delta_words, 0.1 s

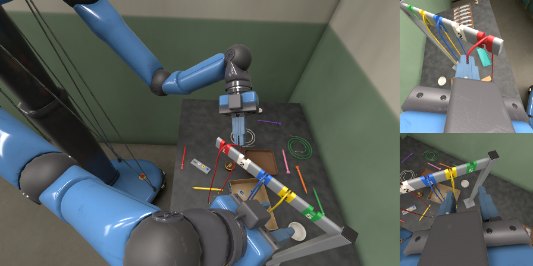R 135 371 89, 74 61 28, 50 -22 -84, 44. L 115 435 300, 2 51 -86, -90 39 21, 2. Base. Camera 913, 2 80 60, 100 -3 0

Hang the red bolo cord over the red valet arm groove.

R right 0 L left 6 down 6 away 4 tipaway 0 close 2 B500500500
